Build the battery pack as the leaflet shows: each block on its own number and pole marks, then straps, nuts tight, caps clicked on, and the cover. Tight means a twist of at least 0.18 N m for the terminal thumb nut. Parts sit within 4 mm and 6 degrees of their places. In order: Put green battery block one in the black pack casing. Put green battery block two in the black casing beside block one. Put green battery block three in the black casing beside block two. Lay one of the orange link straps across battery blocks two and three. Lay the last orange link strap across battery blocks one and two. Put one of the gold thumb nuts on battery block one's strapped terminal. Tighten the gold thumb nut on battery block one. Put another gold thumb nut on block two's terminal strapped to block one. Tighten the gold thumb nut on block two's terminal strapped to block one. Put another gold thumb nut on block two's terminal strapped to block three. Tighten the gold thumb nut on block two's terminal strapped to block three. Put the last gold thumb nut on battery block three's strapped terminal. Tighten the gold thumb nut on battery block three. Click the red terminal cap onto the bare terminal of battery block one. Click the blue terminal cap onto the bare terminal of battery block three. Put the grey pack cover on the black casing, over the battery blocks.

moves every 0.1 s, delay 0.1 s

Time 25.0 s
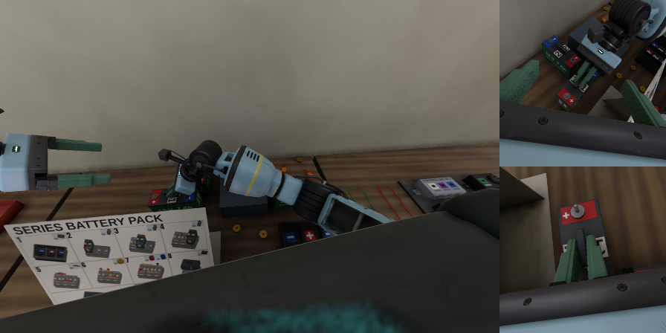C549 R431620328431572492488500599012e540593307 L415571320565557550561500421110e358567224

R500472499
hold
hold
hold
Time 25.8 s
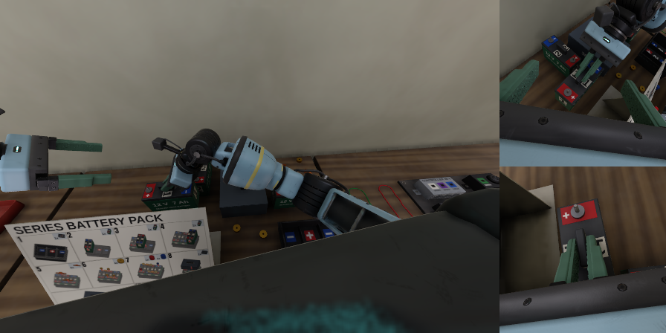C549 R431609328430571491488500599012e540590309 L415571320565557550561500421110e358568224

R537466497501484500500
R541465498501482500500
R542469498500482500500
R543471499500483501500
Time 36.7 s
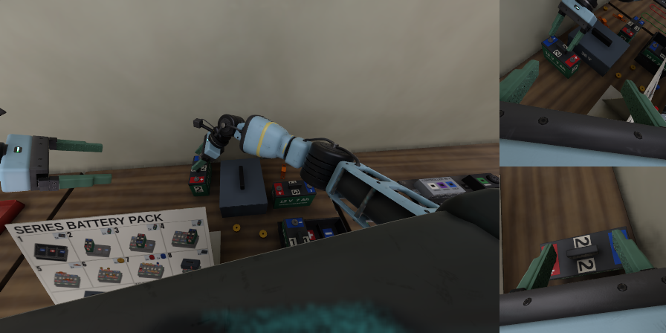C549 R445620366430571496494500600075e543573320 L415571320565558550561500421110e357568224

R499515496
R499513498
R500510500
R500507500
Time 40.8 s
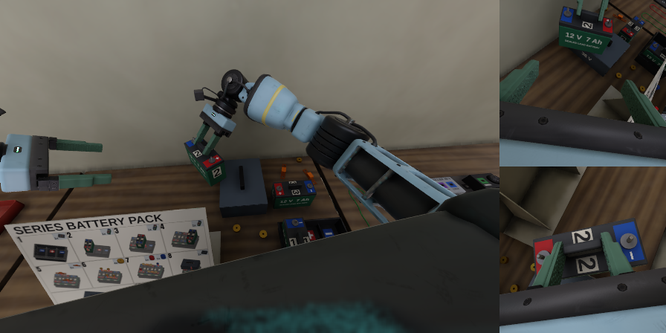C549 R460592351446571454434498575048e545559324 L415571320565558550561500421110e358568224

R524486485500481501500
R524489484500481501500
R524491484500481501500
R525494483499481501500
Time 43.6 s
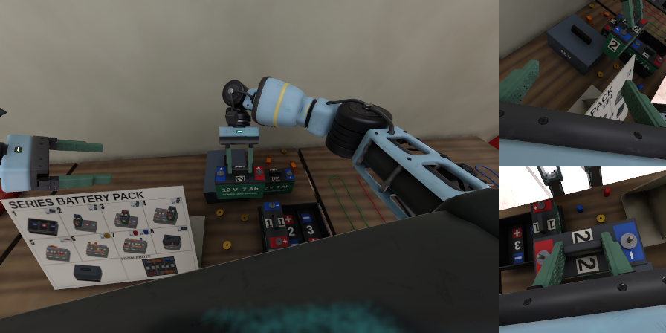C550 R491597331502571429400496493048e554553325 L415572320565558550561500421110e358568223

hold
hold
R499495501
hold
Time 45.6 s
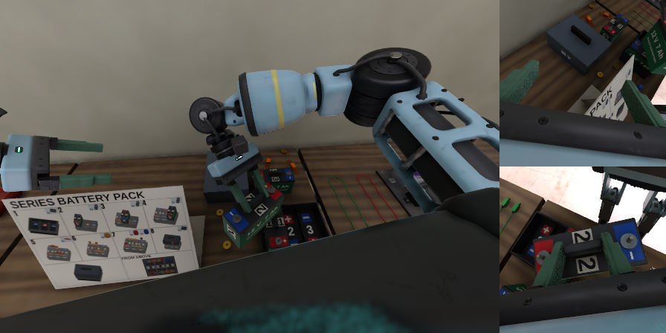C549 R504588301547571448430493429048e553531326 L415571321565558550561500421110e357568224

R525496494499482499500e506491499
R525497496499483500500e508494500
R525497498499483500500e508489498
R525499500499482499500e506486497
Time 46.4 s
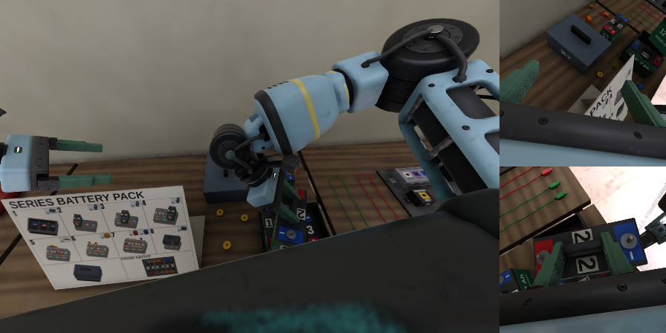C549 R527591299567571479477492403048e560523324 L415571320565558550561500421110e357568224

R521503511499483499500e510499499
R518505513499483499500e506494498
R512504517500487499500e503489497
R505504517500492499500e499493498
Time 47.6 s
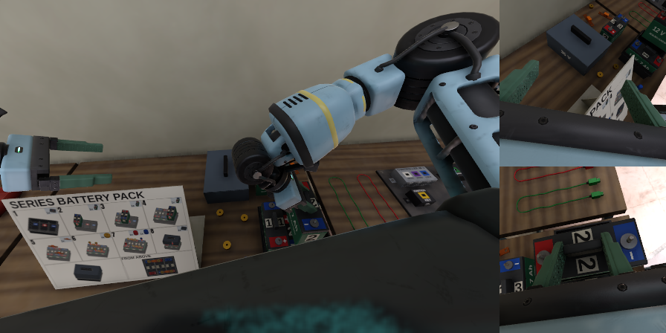C549 R537597309570571500508492401048e565522324 L415571320565558550561500421110e357568224

R498505502
R498513502500499498500
R498517501e493512504
R498518500e493513503
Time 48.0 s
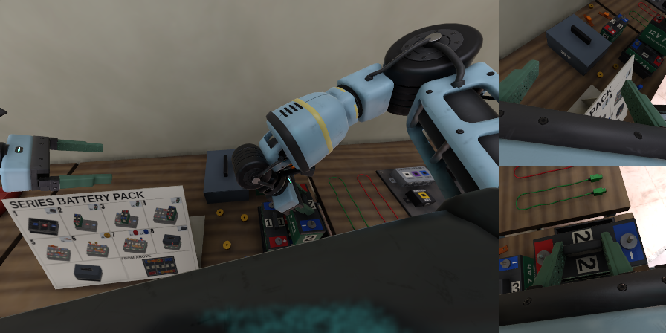C549 R537603310571571501509493401048e564525324 L415571320565558550561500421110e357568224

R499517500e494512503
R499512500e495508502
R498505501e496504501
R497498503e499499500
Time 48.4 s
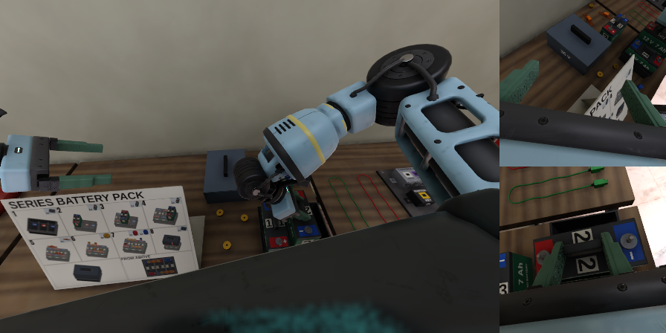C549 R538611310571571501509492401048e562531326 L415571320565558550561500421110e357568224

R497496503e499498500
R499497500502500499500e498498500
R499499497505500500500e497497500
R499503495507500500500e494499500
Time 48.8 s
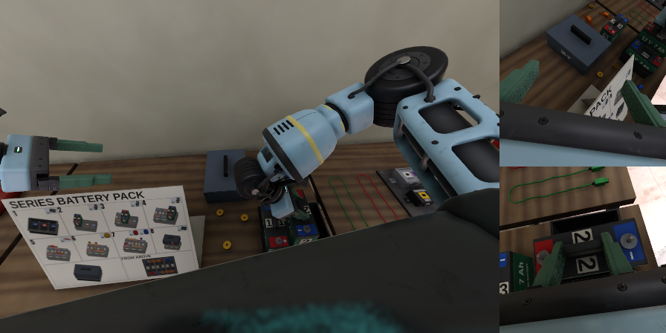C549 R537612310571571502509494401048e562531326 L415571320565558550561500421110e357568224

R499506496505500500500e493502500
R499506498503499499500e495503501
R498505499e494504501
R498502500e495502500
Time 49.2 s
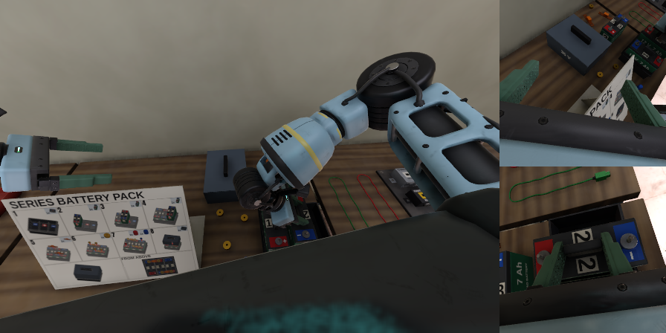C549 R537617308570571506509499400048e560533326 L415571320565558550561500421110e357568224

R498498500e498498500
Re498497500
hold
hold
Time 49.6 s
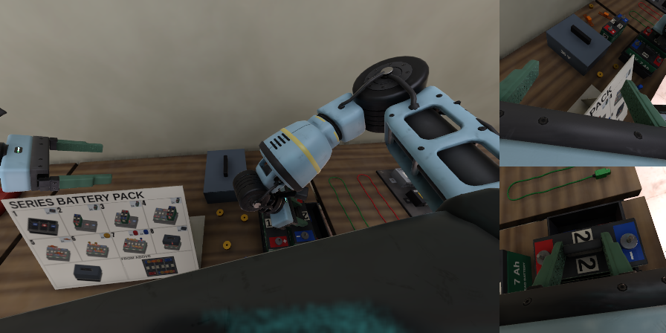C549 R537618308570571506509499400048e559535326 L415571320565558550561500421110e357568224

R505498500
R510502499500500499500
R508507499e503504500
R502509499e497506500
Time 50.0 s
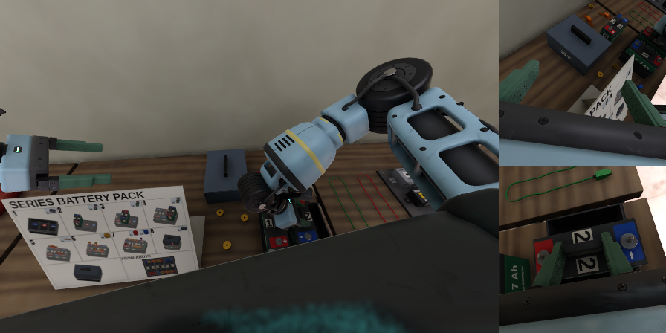C549 R540619308570571506509499400048e561535326 L415571320565558550561500421110e357568224

R500513499e496509501
R501517500e499511502
R504520500e502511502
R507520500e505511501
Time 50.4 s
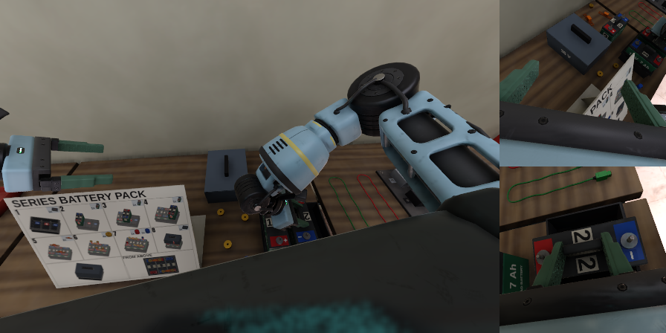C549 R539621309573568506509499400048e559537327 L415572321565557550561500421110e358568225

Re506509501
hold
hold
hold
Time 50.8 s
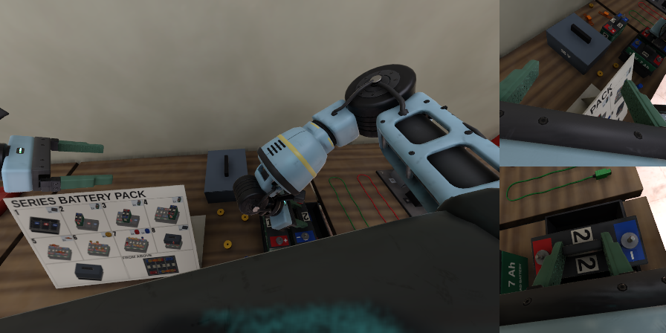C549 R539621309573568506509499400048e558538327 L415572321565557550561499421110e358568225

R511503500499500508500
R511492500499500512500
R508490500500500509500
R502491499
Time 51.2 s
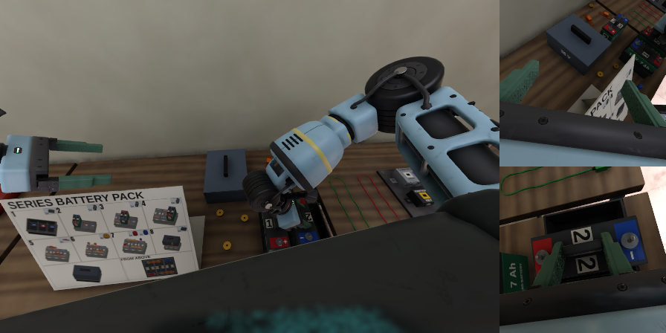C549 R540620308564577505509499400048e564535326 L415571320565558550561500421110e357568224

hold
hold
hold
hold
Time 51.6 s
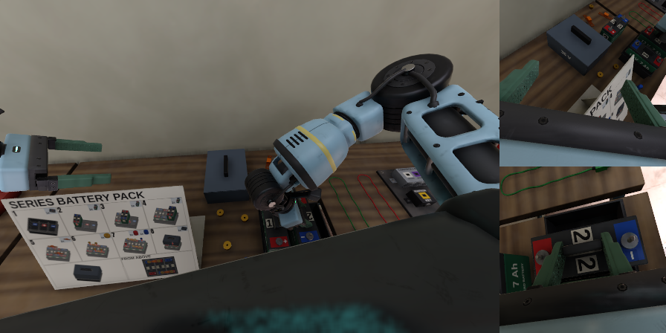C549 R541619308564577506509500400048e567534326 L415571320565557550561500421110e358567224

R500495500
R499495501
hold
hold
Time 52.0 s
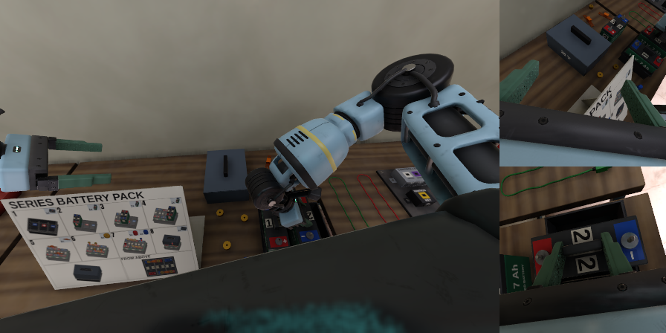C549 R541619309564577505509499400048e567534326 L415571320565558550561500421110e357568224

R499496499
hold
R500497500
R502498500e503498500
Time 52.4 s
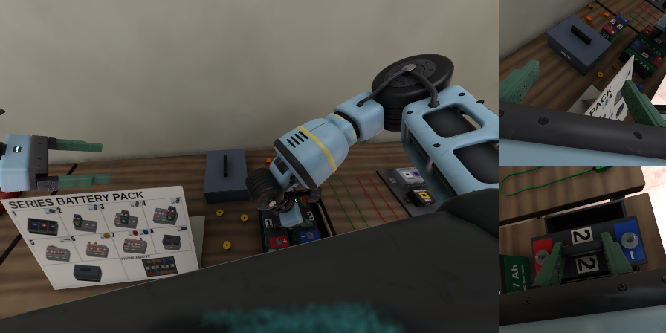C549 R541620309564577506509500400048e567534326 L415571320565558550561500421110e357568224

R502502500501500500500e501501500
R501507500e498504500
R499511499e495507501
R500516499e496510502
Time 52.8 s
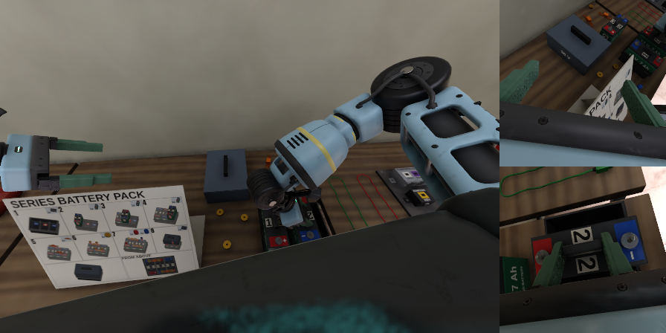C549 R542621310565576505509499400048e567535327 L415571321565557550561500421110e358568225

R502520500e499512502
R503522500e503512501
R505523500e506512501
Re509511501
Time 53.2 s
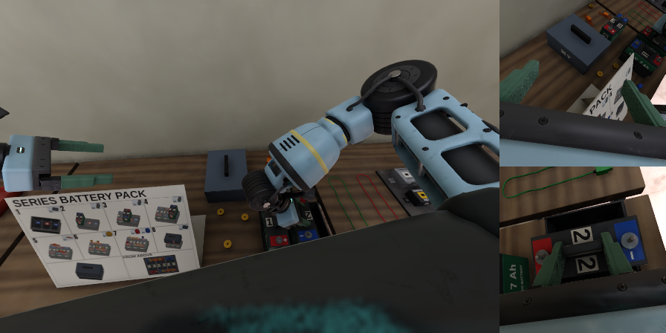C549 R541622310568573506509499400048e564536328 L415572321565557550561500421110e358568226

R500496502500500499500 L502500503
R501496502
L501496500
hold
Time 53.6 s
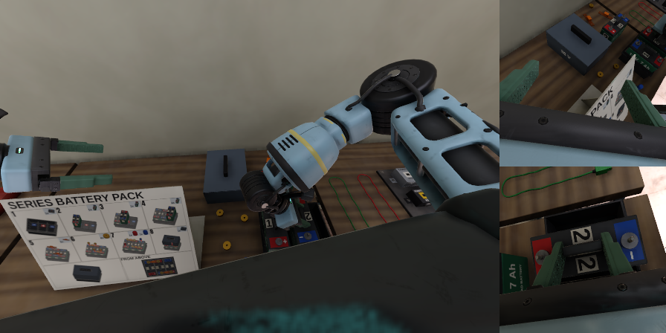C549 R540621309567574505509498400048e563536326 L415571320565558550561500421110e357568224

hold
R500493502
R499490501500500500500
R495490500501500504500
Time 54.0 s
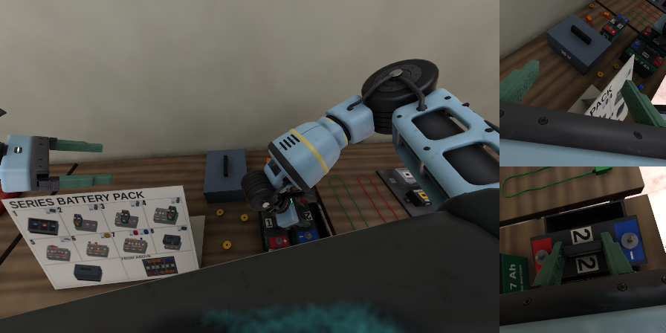C549 R540621309567574504509498400048e564536326 L415571320565558550561500421110e357568224

R490493499502500508500
R491495499502499506500
R495495500501499502500
hold
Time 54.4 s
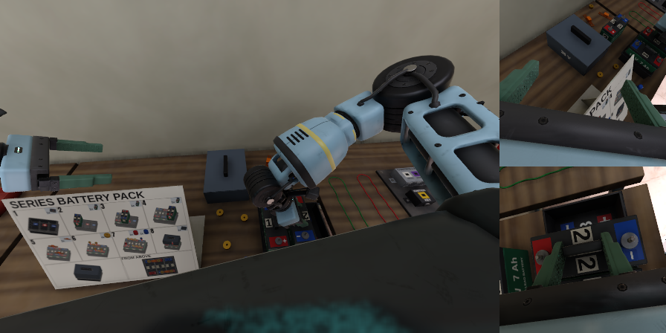C549 R538620309560580505509499400048e567534326 L415571320565558550561500421110e357568224

hold
R498496500
R497498499501500500500
R497501499
R498503499
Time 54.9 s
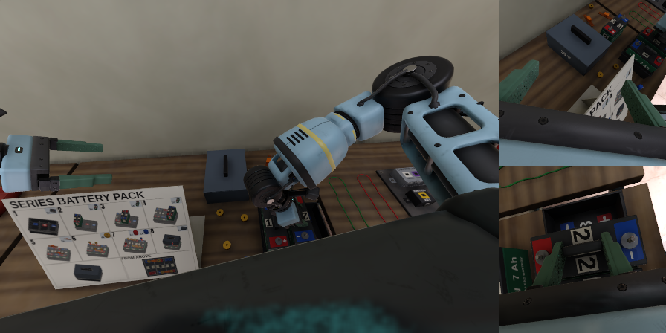C549 R538620309560580505509500400048e567535326 L415571320565558550561500421110e357568224

R499505500501500499500
R499506500
R499505500
R499504500
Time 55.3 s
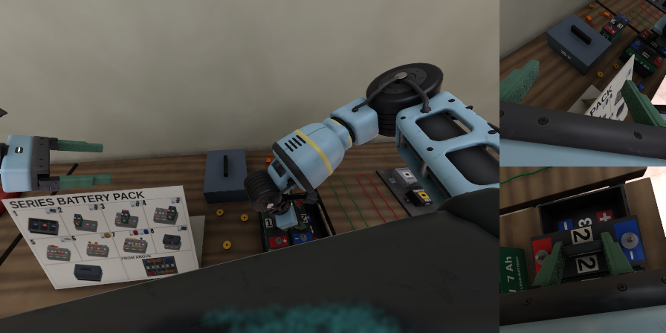C549 R538625309559580505509500400048e566538326 L415571320565558550561500421110e357568224

R499502500
R499500500
hold
R499499499
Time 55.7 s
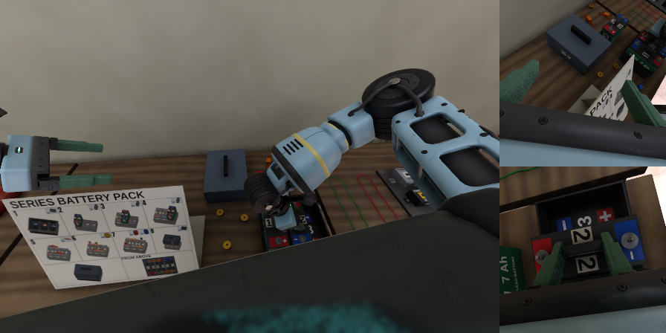C549 R538627309559580505509499400048e566539327 L415571320565558550561500421110e357568224

hold
hold
R500505500501500500514
hold
hold
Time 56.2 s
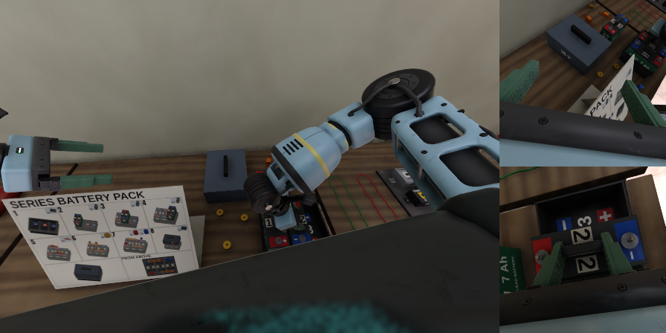C549 R538627309559580505509499400048e566540327 L415572321565558550561500421110e357568225

R501505496
R501502496
R501488496
R501474497501501501500
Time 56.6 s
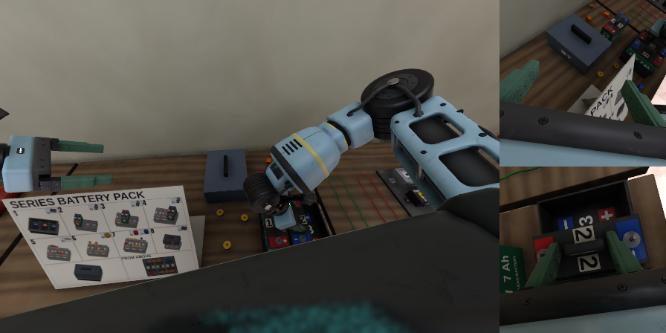C549 R537627309560580505509500400061e566540327 L415572321565558550561500421110e358568224

R500474500501508500500
R500484501500515500500e508489498
R500490503500518499500e508494498
R500491505500519499500e508497498
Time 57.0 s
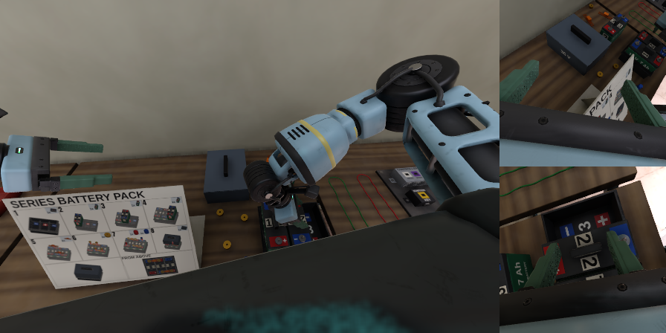C549 R538618309560580499498501400062e569534326 L415572320565558550561500421110e357568225

R499492505499519499500e509498499
R499494505499519500500e508500499
R499494507500518500500
R498494507500518499500
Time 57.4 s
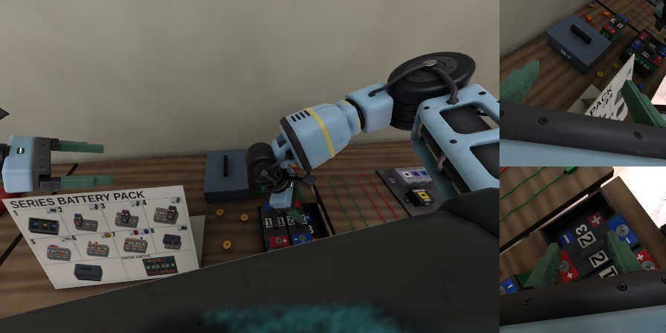C549 R537614311558579481469500405062e573533325 L415572321565558550561500421110e358568225

R498496507500519499500
R498496508500518500500
R498496508499518500500
R498496508499519499497
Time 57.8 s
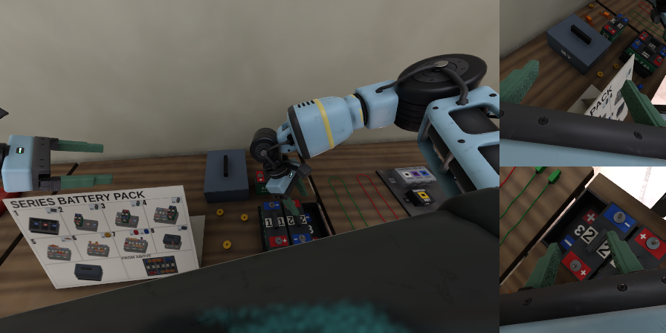C549 R537612314553579468447501415062e576533325 L415572321565558550561500421110e358568225

R497497508500518499500
R497497508500518500500e506499498
R497497508499518500500
R497498509499519500500
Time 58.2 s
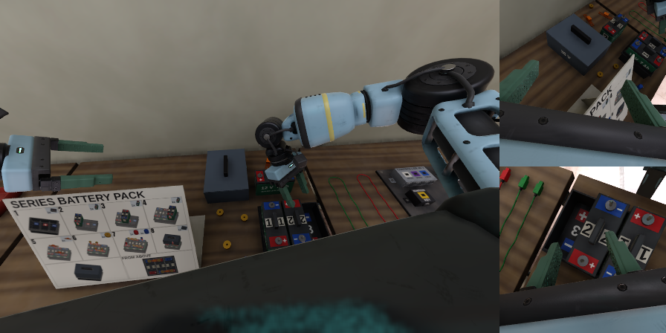C549 R535611318541578452423501436059e580534324 L415572321565558550561500421110e358568225

R497499509499519500500
R497498510499518500500
R497498510499518500500
R496498509500518500500
